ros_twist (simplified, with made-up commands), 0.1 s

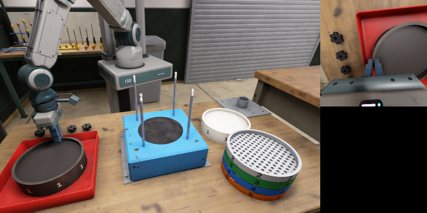R 350 -424 60, 1 -1 -100, 94 -33 1, 7. Base. Camera 943 -386 461, -72 48 -50, 55 83 1

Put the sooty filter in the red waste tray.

twist: {linear: {x: -0.001, y: 0.001, z: -0.005}, angular: {x: 0.03, y: 0.02, z: 0.00}}
gripper: {position: 0.030}
cmd_vel: {linear: {x: 0.000, y: 0.000}, angular: {z: 0.00}}
